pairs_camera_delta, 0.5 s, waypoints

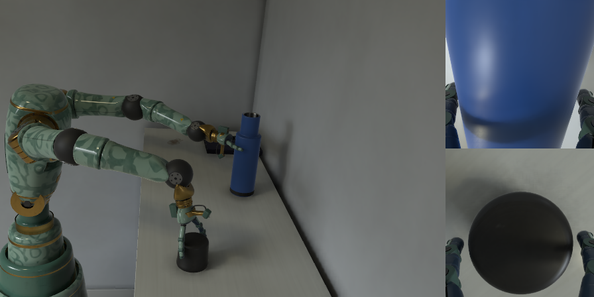R -68 222 1060, 18 96 24, -47 29 -83, 83, tips 0 -50 96, 0 49 97. L 75 -12 1378, 89 25 -38, 44 -30 85, 83, tips 0 50 96, 0 -49 97. Camera 1567, 9 -92 -38

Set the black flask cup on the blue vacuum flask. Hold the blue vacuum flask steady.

R: position x=-2 y=-2 z=+1 | L: position x=-2 y=-1 z=+0
